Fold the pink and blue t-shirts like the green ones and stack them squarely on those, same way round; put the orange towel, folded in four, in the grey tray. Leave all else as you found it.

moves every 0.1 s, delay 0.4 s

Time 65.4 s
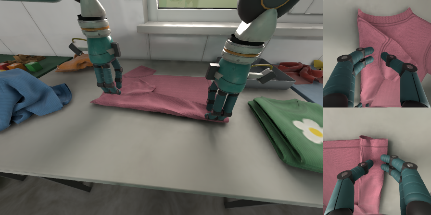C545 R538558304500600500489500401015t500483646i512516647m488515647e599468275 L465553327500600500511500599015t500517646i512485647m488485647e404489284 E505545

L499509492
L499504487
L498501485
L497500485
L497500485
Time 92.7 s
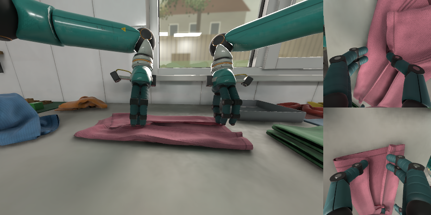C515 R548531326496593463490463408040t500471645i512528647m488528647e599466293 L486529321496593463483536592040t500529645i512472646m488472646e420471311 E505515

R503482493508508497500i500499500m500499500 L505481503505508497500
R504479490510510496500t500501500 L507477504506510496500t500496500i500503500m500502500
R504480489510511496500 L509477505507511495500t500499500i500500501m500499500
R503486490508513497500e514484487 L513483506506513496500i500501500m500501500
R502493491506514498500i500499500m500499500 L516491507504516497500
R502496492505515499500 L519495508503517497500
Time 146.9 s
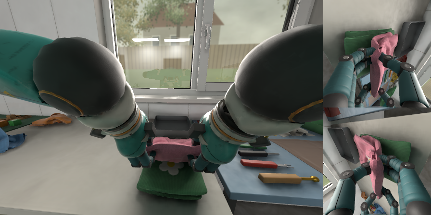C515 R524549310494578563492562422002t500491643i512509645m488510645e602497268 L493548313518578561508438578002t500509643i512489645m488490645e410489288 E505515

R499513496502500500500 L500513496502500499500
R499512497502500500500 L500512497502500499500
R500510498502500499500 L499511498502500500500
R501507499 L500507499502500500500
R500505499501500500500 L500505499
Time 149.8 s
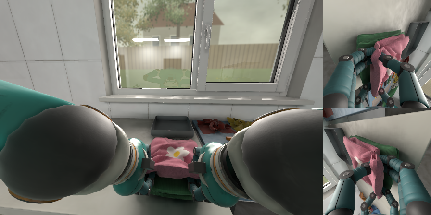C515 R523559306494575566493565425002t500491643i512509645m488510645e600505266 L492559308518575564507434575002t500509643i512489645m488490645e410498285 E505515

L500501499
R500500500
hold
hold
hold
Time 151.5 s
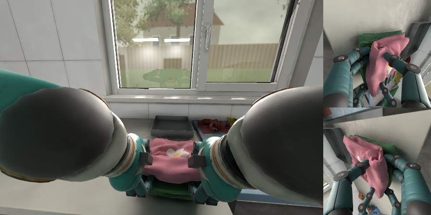C515 R523556305494577563493563423034t500473646i512525647m488525647e600503267 L492556308518577561507437577034t500526646i512475646m488475647e409495286 E505515

Ri500501500
hold
L500500499
R501498498498500500500 L500498498498500501500
R501495496496500501500 L499496496496500501500
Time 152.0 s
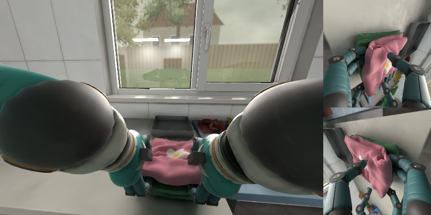C515 R523556306494577564493563423046t500468646i512530647m488531647e600502267 L492556309518577561507437577045t500532646i512469647m488469647e409494286 E505515

R501491492494500501500 L498491493494500501500
R502487490491500501500 L496487491491500501500
R504483490488500500500 L494482492488500501500
R506479493486500500500 L492479494486500502500
R508478497485501500500 L491477498485500503500
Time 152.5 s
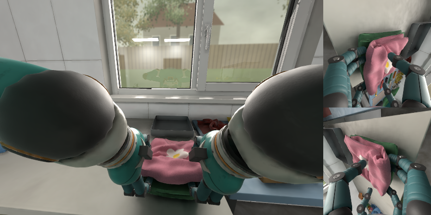C515 R523553303493581558492557419046t500468646i512531647m488531647e601500267 L491553306517581556508443582046t500532646i512469647m488469647e409492287 E505515

R510477500484501499500 L491477503485499503500
R511478503484500499500 L491478506485499504500e496474499
R512479507486500499500 L490479509486499504500e497477499
R513482511489501499500 L489482513489499503500e498483499
R514486513490501498500 L488486516491500503500
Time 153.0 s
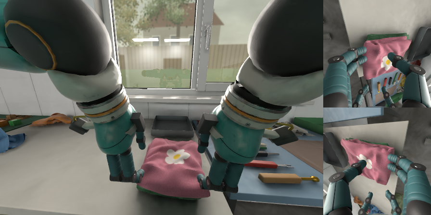C515 R527542300494594534491534406046t500468646i512531647m488531647e604489269 L486542304513594533509466594046t500532646i512469647m488469647e405480287 E505515

R516486516491500498500 L488486518492500504500
R516486517492500498500 L489486519492499504500
R516488516492500498500 L489487519492499504500
R515488515492500498500 L489487518493500503500
R514488514493501498500 L489488517493500503500
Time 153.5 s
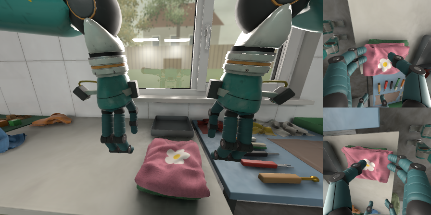C515 R535533307496599515491515402046t500468646i512531647m488531647e606481269 L480533312506599514510485598046t500532646i512469647m488469647e404471286 E505515

R511490513494500498500 L490491514494500503500
R508493509496500499500 L494493510496500502500
R505496505497500499500 L496496507
R503498502 L498498503499500501500
hold
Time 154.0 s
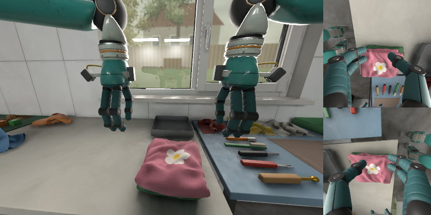C515 R543527314499600501490501400046t500468646i512531647m488531647e604476270 L475527320501600501510499599046t500532646i512469647m488469647e406468287 E505515

hold
hold
B500502500
B501504500
B501506500
R499500501 B501508500
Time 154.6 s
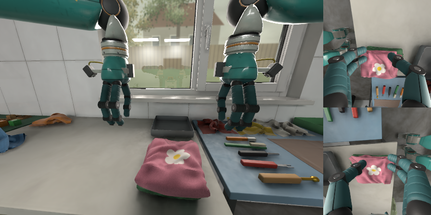C515 R544526314500600500490500400046t500468646i512531647m488531647e603476271 L474526321500600500510500599046t500532646i512469647m488469647e407467288 E505515

B502510500
B503513500
B503516499
B503518499
B503520500
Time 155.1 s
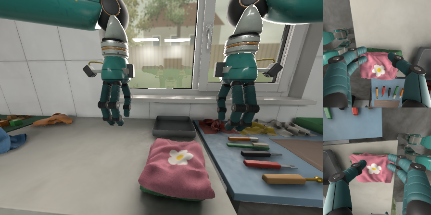C515 R544526314500600500490500400046t500468646i512531647m488531647e604476271 L474526321500600500510500599046t500532646i512469647m488469647e408468288 E505515

B504522500
B504524499
B505525499
B505527500
B505529500
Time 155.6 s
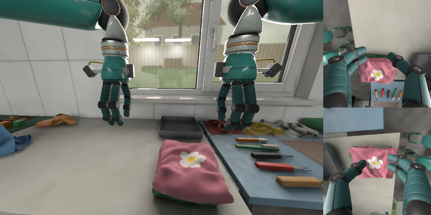C515 R544526314500600500490500400046t500468646i512531647m488531647e604476271 L474526321500600500510500599046t500532646i512469647m488469647e408468287 E505515

B505531499
B506533499
B507534499
B507535500
B506536500
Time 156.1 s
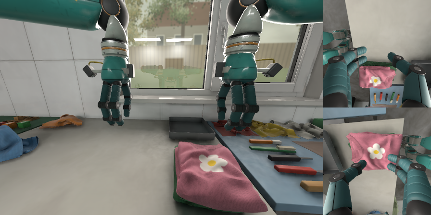C515 R544526314500600500490500400046t500468646i512531647m488531647e603476271 L474526321500600500510500599046t500532646i512469647m488469647e407468288 E505515

B506538499
B507538499
B507539499
B507539499
B507540499
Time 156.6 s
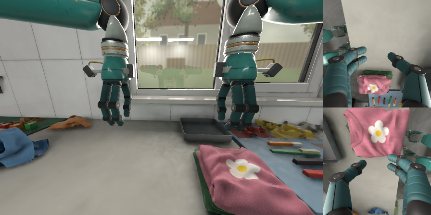C515 R544526314500600500490500400046t500468646i512531647m488531647e603476271 L474526321500600500510500599046t500532646i512469647m488469647e407467288 E505515

B507541499
B507541500
B507540500
B508540499
B508540499
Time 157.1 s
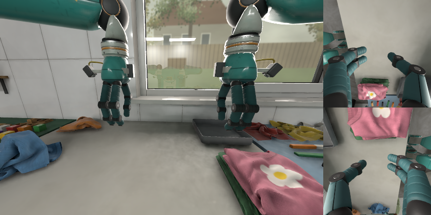C515 R544526314500600500490500400046t500468646i512531647m488531647e605476270 L474526321500600500510500599046t500532646i512469647m488469647e409467287 E505515

B507540499
B507539499
B507538499
B506537499
B506536500
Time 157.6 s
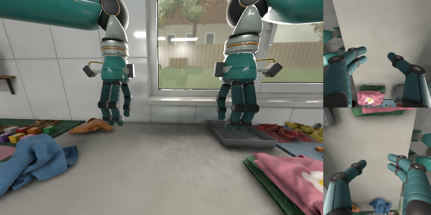C515 R544526314500600500490500400046t500468646i512531647m488531647e605476270 L474526321500600500510500599046t500532646i512469647m488469647e409467287 E505515

B506535500
B506533499
B506532499
B506531499
B505529500
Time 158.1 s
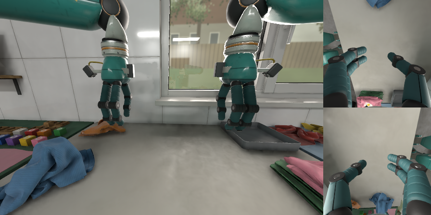C515 R544526314500600500490500400046t500468646i512531647m488531647e605476270 L474526321500600500510500599046t500532646i512469647m488469647e409467287 E505515

B505528500
B505526499
B504523499
B504521500
B503519500
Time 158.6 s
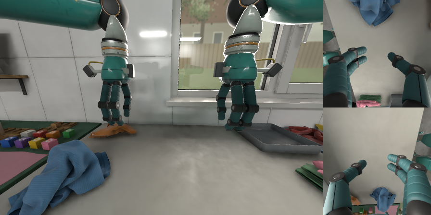C515 R544526314500600500490500400046t500468646i512531647m488531647e605476270 L474526321500600500510500599046t500532646i512469647m488469647e409468287 E505515

B503517500
B503515499
B502513500
B502510500
B502508500
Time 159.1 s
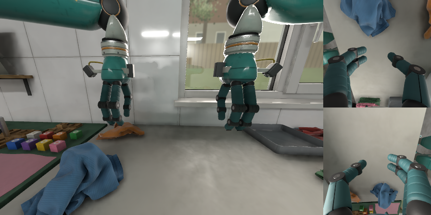C515 R544526314500600500490500400046t500468646i512531647m488531647e604476271 L474526321500600500510500599046t500532646i512469647m488469647e408468288 E505515

B501506500
hold
hold
hold
hold
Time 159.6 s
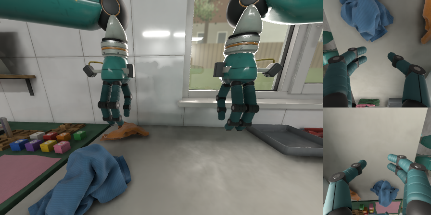C515 R544526314500600500490500400046t500468646i512531647m488531647e603476271 L474526321500600500510500599046t500532646i512469647m488469647e407467288 E505515

hold
hold
hold
hold
E506506
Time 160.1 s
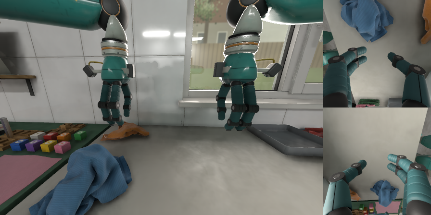C515 R544526314500600500490500400046t500468646i512531647m488531647e603476271 L474526321500600500510500599046t500532646i512469647m488469647e407467288 E505515

E526527
E551551
E566566
E559559
hold
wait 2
